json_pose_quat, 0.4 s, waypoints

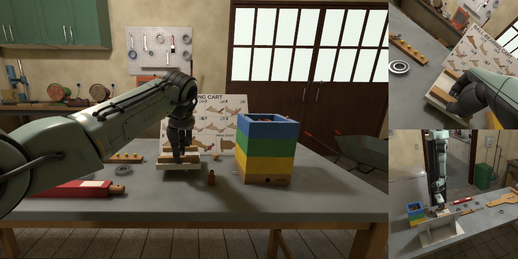R 455 -203 83, 1 0 -100, 100 -9 2, 17, tips 19 42 150, 28 77 150, 5 78 149, -13 49 79. Camera -98 -208 325, 96 -9 -26, -9 -100 1
{"arm": {"position": [0.455, -0.203, 0.083], "rotation": [0.006, 0.737, 0.676, 0.004], "gripper": 0.017, "thumb": [0.019, 0.042, 0.150], "index": [0.028, 0.077, 0.150], "middle": [0.005, 0.078, 0.149], "ring": [-0.013, 0.049, 0.079]}}

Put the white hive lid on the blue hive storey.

{"arm": {"position": [0.439, -0.252, 0.219], "rotation": [0.010, 0.739, 0.673, 0.022], "gripper": 0.002, "thumb": [0.019, 0.063, 0.143], "index": [0.027, 0.067, 0.147], "middle": [0.005, 0.066, 0.145], "ring": [-0.013, 0.049, 0.080]}}
